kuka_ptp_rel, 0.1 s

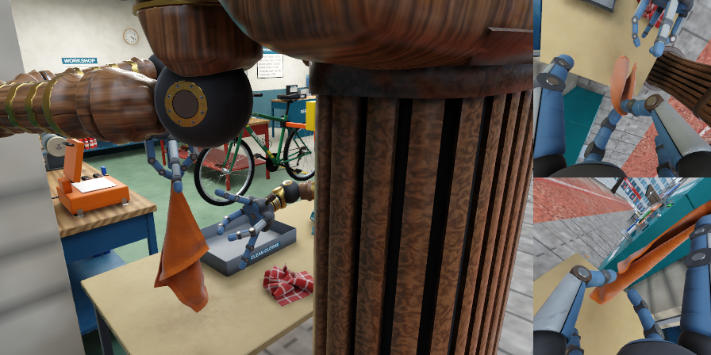R joints 82 49 -113 106 121 -54 2, 519 -74 299, 0 97 -25, 100 0 0, 36, tips 0 -28 179, 143 0 160, 0 28 179, -146 0 157. L joints 36 87 -82 120 91 -99 151, 553 65 514, 0 0 -100, -40 -92 0, 0, tips 0 10 175, 116 0 177, 2 -10 173, -116 0 177. Torso joints 574. Base. Camera -329 498 789, 72 -63 -29, -66 -75 -3

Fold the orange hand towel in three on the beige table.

R: PTP_REL {A1 -0.45, A2 -0.48, A3 0.07, A4 -0.27, A5 -0.14, A6 0.22, A7 0.08}
L: GRIP(0.0)
